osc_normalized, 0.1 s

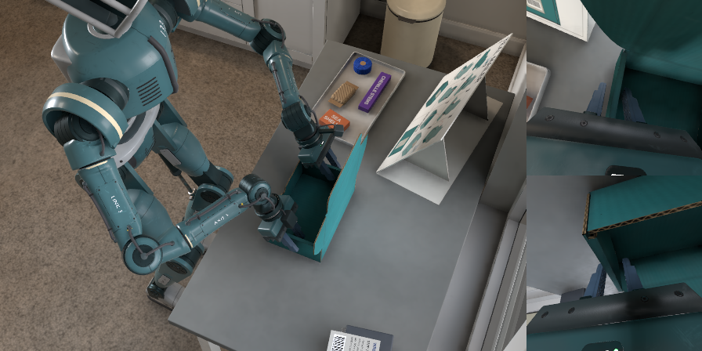R 521 -160 837, 50 -4 -87, 9 100 1, 30. L 546 75 838, 51 -5 -86, -9 -100 0, 30. Base. Camera 793 -904 2322, -24 51 -83, 94 35 -5

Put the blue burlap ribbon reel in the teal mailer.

[-0.016, -0.006, 0.107, 0.026, 0.019, -0.013, 0.45, -0.035, 0.018, 0.107, -0.003, -0.003, 0.013, -0.24, 0.001, 0.002, 0.000]
